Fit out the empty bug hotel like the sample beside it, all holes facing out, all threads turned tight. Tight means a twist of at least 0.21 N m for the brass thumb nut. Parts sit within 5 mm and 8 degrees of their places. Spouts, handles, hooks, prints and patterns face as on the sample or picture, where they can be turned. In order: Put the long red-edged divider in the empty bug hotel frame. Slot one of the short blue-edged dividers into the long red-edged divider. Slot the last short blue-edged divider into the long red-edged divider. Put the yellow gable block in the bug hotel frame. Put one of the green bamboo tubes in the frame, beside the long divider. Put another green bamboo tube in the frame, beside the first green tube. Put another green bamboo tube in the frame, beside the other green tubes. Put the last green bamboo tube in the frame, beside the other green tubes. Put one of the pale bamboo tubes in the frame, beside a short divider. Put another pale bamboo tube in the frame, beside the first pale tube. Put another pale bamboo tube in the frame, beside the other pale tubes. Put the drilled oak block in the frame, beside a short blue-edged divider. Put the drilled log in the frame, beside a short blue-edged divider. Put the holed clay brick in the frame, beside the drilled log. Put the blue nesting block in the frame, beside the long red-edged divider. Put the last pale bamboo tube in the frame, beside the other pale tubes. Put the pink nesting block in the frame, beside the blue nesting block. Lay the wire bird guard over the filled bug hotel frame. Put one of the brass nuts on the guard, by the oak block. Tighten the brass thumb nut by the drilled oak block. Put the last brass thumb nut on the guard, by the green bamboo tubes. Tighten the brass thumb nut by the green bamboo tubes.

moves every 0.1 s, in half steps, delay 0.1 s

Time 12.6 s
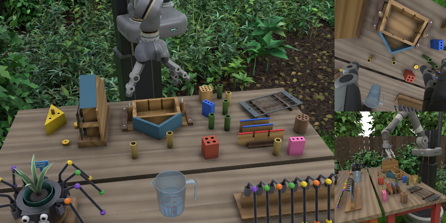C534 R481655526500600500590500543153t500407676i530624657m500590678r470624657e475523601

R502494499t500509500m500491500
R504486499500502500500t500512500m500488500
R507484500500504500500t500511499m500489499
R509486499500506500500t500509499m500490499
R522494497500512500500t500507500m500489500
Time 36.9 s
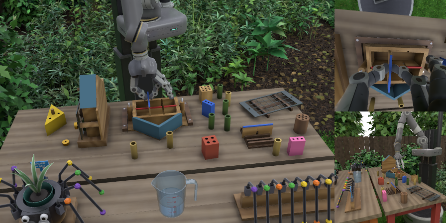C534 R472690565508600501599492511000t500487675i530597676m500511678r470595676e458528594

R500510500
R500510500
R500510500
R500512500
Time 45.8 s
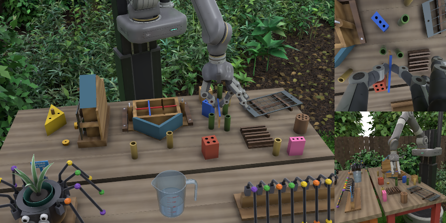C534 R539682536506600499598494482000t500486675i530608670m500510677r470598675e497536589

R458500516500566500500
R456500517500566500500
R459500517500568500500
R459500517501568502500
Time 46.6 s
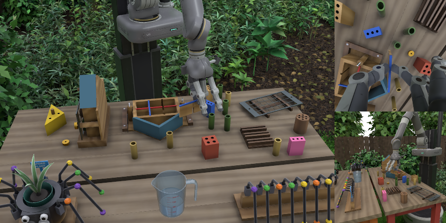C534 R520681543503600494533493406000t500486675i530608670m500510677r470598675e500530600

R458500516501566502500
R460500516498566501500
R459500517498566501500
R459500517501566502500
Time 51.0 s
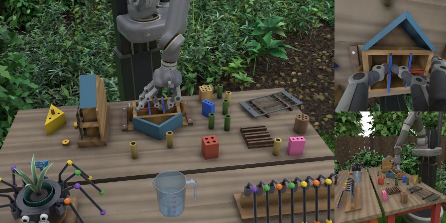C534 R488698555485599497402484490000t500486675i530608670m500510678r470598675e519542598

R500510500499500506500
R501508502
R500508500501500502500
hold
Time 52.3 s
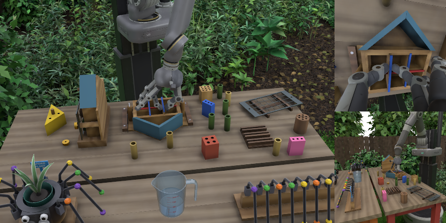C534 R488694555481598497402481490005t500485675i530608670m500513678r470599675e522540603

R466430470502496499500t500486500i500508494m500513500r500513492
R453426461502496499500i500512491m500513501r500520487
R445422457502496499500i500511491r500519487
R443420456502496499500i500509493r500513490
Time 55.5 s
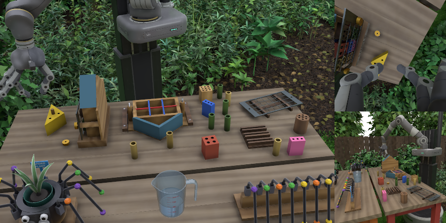C534 R369662534494600497410493457034t500470675i530623658m500527678r470625657e446542580

R500524500e500524500
R500538500e500538500
R500548500e499544498
R500548500e498544497
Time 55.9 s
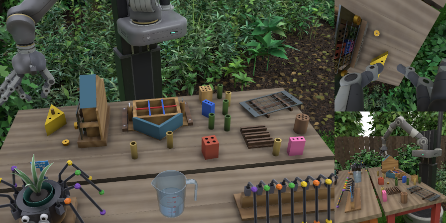C534 R369669534494600497410493457034t500470675i530623658m500527678r470625657e446550579

R500542500e499540498
R500538500e500538500
R500536500e500538500
R500536500e501538502
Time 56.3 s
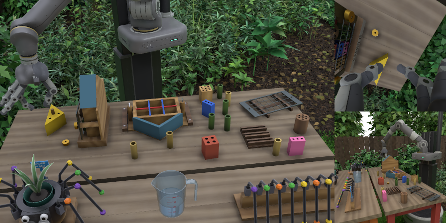C534 R369679534494600497410493457034t500470675i530623658m500527678r470625657e446559579

R500528500e503536505
hold
R500500500500498500500
hold
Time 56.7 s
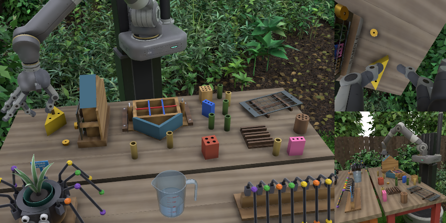C534 R369683534494600497410493457034t500470675i530623658m500527678r470625657e446563580

hold
hold
R502492503
R502482506500498500500
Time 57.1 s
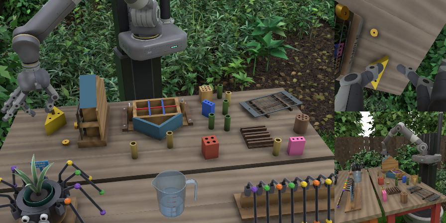C534 R369684534494600497410493457034t500470675i530623658m500527678r470625657e446563580

R500482507500496500500
R502488511500494500500
R504500524500486500500
R506510539500478500500
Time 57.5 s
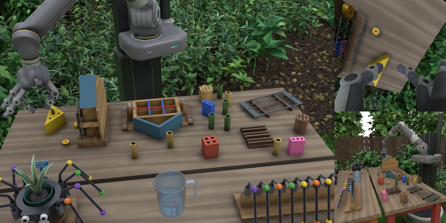C534 R369680536494600496412493452034t500470675i530623658m500527678r470625657e446560583

R507518551500470500500
R508524557500466500500
R507524555500468500500
R507522551502470499500
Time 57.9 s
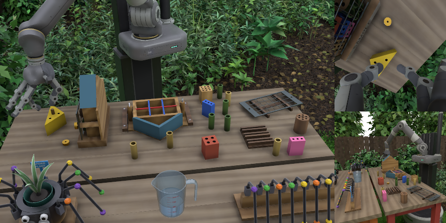C534 R371685548495600495426493434034t500470675i530623658m500527678r470625657e443555590

R506516539502476499500
R503512527500486500500
R502504513500494500500
hold
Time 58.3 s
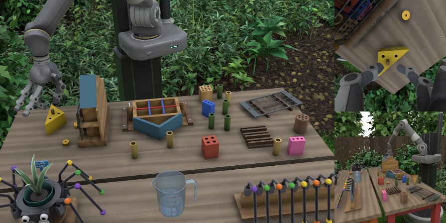C534 R372688556496600494437493423034t500470675i530623658m500527678r470625657e441554593

R500500500
hold
R500504500t500503501i500502498m500495500
R500516500t500504501
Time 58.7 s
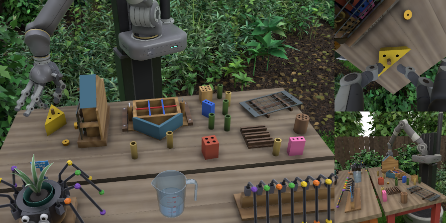C534 R372688556496600495437493423034t500470675i530623658m500527678r470625657e441554593

R500528500t500504500m500494500
R498530501t500506500i500502498m500494500
R500526500t500506500m500494500
R500520500t500505500m500494500
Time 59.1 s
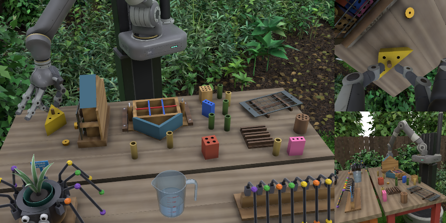C534 R372694556496600495437493423021t500476676i530622659m500520678r470625657e438557590

R500514500t500505500m500494500
Rt500505500m500494500
R500502500t500505500m500494500
Rt500503498i500502498m500494497r500499501
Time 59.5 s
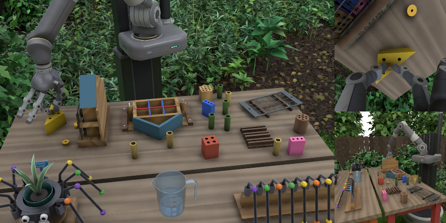C534 R372696556496600495437493423011t500481677i530622660m500514679r470625657e438558590

R500502500501498502500t500508496i500499501m500486493r500495505
Rt500513494i500495504m500479489r500493506
R500500500500500500500t500514494i500492506m500479489r500492507
R500496500i500492506m500479490r500491507
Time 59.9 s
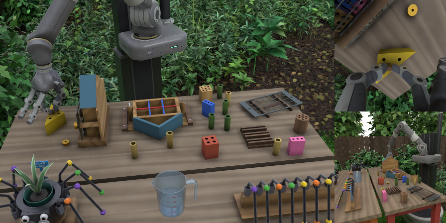C534 R372697556495600495438493422008t500482675i530616664m500513678r470617664e438558589

R502480499i500492506r500493505
R507462496500502500500i500492505r500494504
R516444487500506500500i500494504r500496503
R522428479500510500500i500496503r500495503
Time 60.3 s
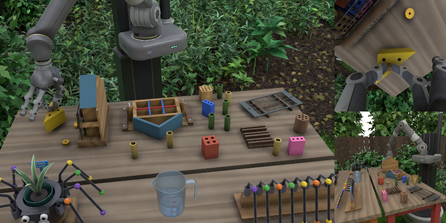C534 R373689554495600495436493424008t500482675i530607671m500513678r470609669e442554592

R531418470500514500500i500495503r500496502
R537412466500518500500i500498501r500498501
R539408465502518499500i500501499r500497502
R540408466502518499500i500499500r500495502
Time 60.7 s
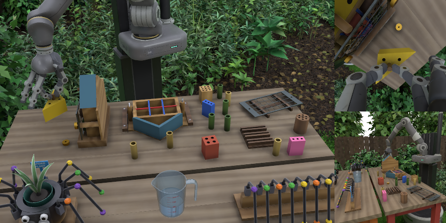C534 R381670547495600495427493432008t500482675i530604672m500513678r470605672e453547598

R541410468500518500500r500497502
R541410468500518500500i500496502r500498501
R541408471502518499500i500496502r500497501
R541408471502518499500i500496502r500499500
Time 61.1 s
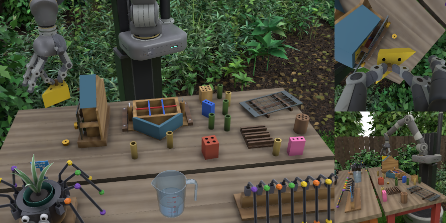C534 R390649540494600496418492444008t500482675i530601674m500513678r470600674e461542605

R542412473502518499500i500496501r500498501
R543416474502518499500i500497501r500497501
R544436476502518499500i500497501
R547462476500520500500
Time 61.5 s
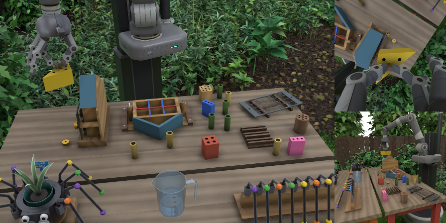C534 R400632535493600497411493456008t500482675i530596675m500513678r470597676e466540611

R558482472500526500500r500498501
R573494469502530499500
R582500472502532499500
R584502476500534500500
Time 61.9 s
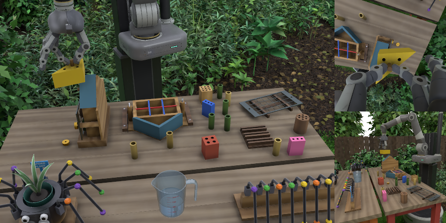C534 R415629529493600499403493477008t500482675i530595676m500513678r470595676e471539611

R584508483499534498500
R581520488499532498500e531502504
R581536492499532498500
R586548496500534500500
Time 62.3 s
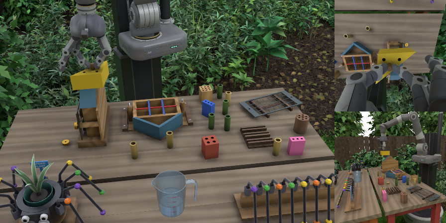C534 R434634526493600500400493503008t500482675i530595676m500513678r470595676e478540612

R588552502500534500500
R586554508499534498500
R581558511499532498500
R576564514502530499500
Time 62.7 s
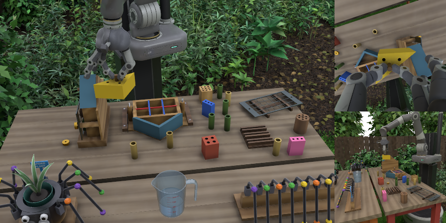C534 R453647527493600502405493529008t500482675i530595676m500513678r470595676e485540613

R576568517502528499500
R574568518499528498500
R573568524499528498500
R570566526500526500500
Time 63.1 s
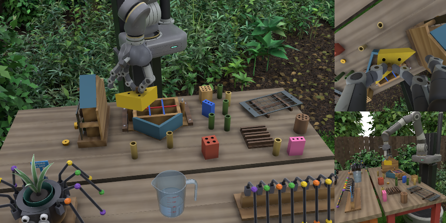C534 R469663531495600504413493549008t500482675i530595676m500513678r470595676e493543611

R561562524500522500500
R550552522500518500500
R535540517500512500500
R522530512499508498500
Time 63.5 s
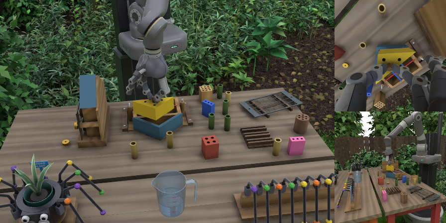C534 R481675536495600505421493561008t500482675i530595676m500513678r470595676e501546610

R511518505
R503504501
hold
hold
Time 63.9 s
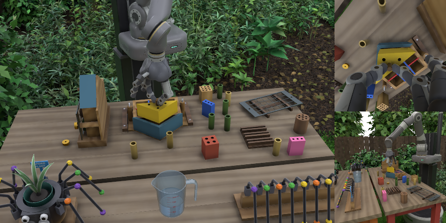C534 R482677537495600505422493563008t500482675i530595676m500513678r470595676e502547609

hold
R498502501
R497506499
R497508499501502502500
R500510500
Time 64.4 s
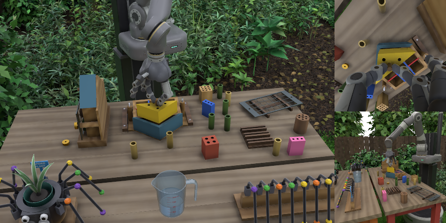C534 R482678537495600505422493563008t500482675i530595676m500513678r470595676e502547608

R503510501
R500510500
R498510501
R500510500
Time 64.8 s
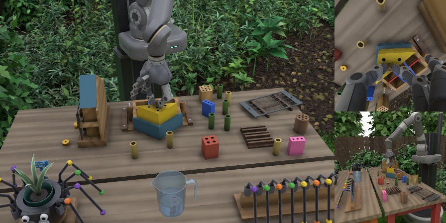C534 R482681537495600505423492563008t500482675i530595676m500513678r470595676e503548607

R500510500
R500510500
R500510500
R498510501
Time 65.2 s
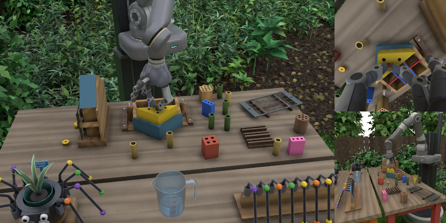C534 R482683537495600505423493563008t500482675i530595676m500513678r470595676e504549605

R498510501
R500510500
R500510500
R500510500
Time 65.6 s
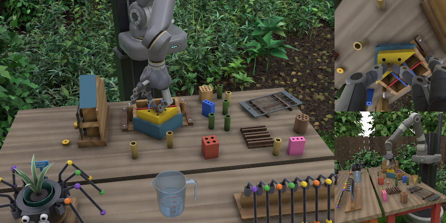C534 R482686537495600505423492563008t500482675i530595676m500513678r470595676e505551604

R500510500
R500510500
R501510502
R501510502
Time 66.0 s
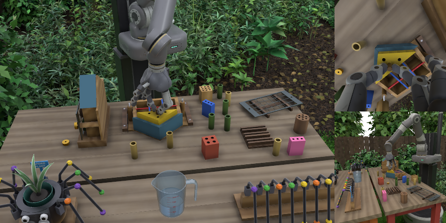C534 R482688537495600505423492563008t500482675i530595676m500513678r470595676e505552602

R500510500
R499510498
R500510500
R500510500
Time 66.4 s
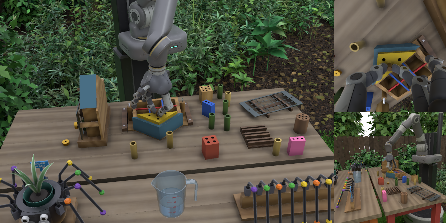C534 R482691537495600505423492563008t500482675i530595676m500513678r470595676e506553601

R498510501
R500510500
R500510500
R500510500
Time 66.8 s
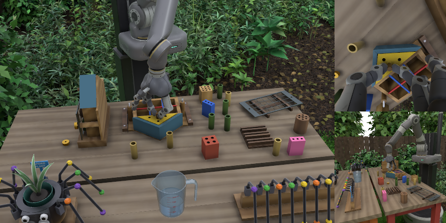C534 R482693537495600505423492563008t500482675i530595676m500513678r470595676e506554599

R500506500
R500502500
hold
hold
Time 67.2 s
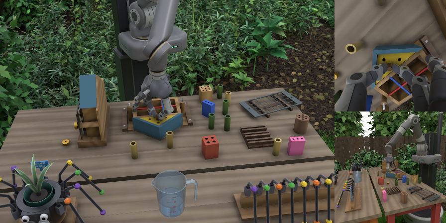C534 R482695537495600505423493563008t500482675i530595676m500513678r470595676e507555599

Rt500507498m500489496
R500494500t500499500m500499500
R501480502t500498500m500501500
R501468502500498500500t500497500m500502500
R506466506500494500500t500497499m500503499
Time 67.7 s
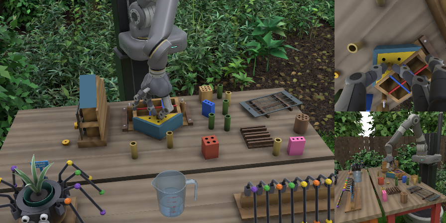C534 R482691537495600505422493563012t500479676i530595676m500514678r470595676e506553601

R512472511500490500500t500491500i500511494m500511500r500511494
R524480522500480500500t500485500i500517491m500518500r500517491
R539486534500470500500t500488500i500517490r500520488
R553492549500460500500t500493500i500515490r500516489
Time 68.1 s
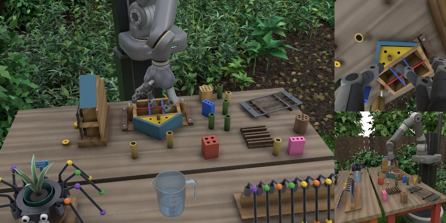C534 R488686542494600504414493550039t500467676i530610668m500530678r470611668e504548609

R564496558500450500500i500513490r500513490
R569496562500446500500i500510492
R571496564500444500500r500505496
R571498564500444500500r500502498
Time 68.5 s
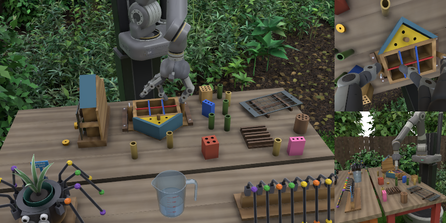C534 R503685555493600501401493511045t500465676i530623658m500533678r470624658e502542621

R569498562500446500500
R568500563500446500500i500501499r500501499
R568502563502446499500r500503497
R568506560502446499500
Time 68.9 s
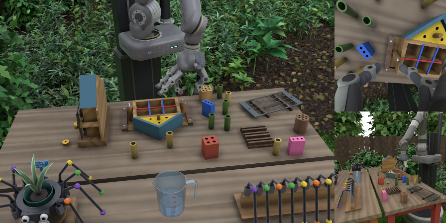C534 R518685569493600497405493469045t500465676i530624657m500533678r470622659e499539629

R569510562502446499500
R569510562502446499500
R568510563502448499500
R568512563501446497500
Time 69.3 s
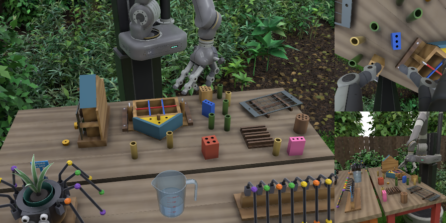C534 R534687583494600495426493433045t500465676i530624657m500533678r470622659e501539633

R567512562501446497500
R562510558502452499500
R555508550500458500500
R542506539500466500500
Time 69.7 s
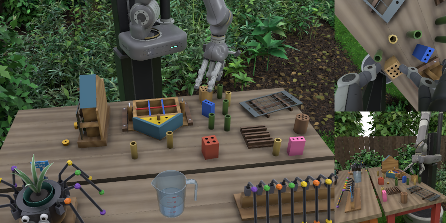C534 R548690596497600493457493410045t500465676i530624657m500533678r470622659e505540637

R529504526502476499500
R515502512
R504500502501498497500
hold
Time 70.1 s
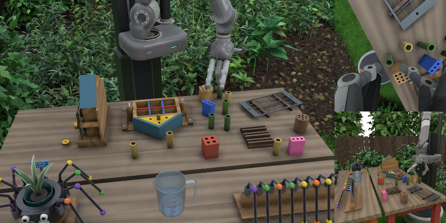C534 R552690600498600493467493406045t500465676i530624657m500533678r470622659e506541637

hold
R499516498t500504500m500496500r500502498
R499530498m500495500
R500532500501502502500t500504500m500495500
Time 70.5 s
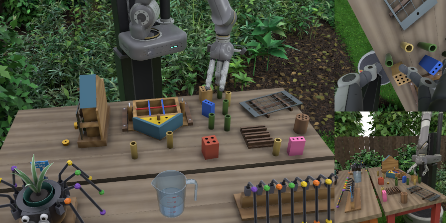C534 R552694600498600493467493406040t500467676i530624657m500530678r470621660e509542636

R500526500t500504500m500495500r500503497
R497518499t500504500m500495500
R499512498t500504500m500495500
R500508500t500504500m500495500
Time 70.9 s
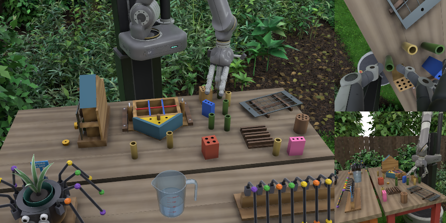C534 R552698600498600494466494406030t500472675i530624657m500524678r470621661e513544635

Rt500504500m500495500
Rt500504500m500495500
Rt500504500m500495500
Rt500499500m500499500
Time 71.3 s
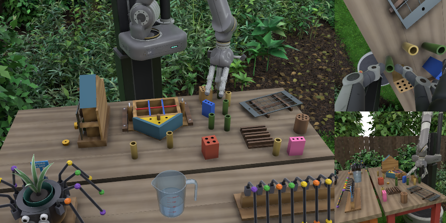C534 R552699600498600494466494406021t500476676i530624657m500520678r470621661e513544634

Rt500502499i500498502m500494498r500503497
R498496501t500506498i500494505m500489496r500499500
R497480499t500510497i500493506m500486494r500495504
R495460496500498500500i500492506r500494505
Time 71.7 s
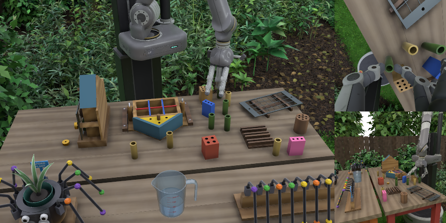C534 R552697600498600494466493406019t500476675i530620661m500518678r470616665e512543635

R489438490t500510497i500492506m500487495r500495504
R481424482500498500500i500492506r500496502
R475430476500496500500i500492505r500497502
R467446469501494502500i500492505r500497502
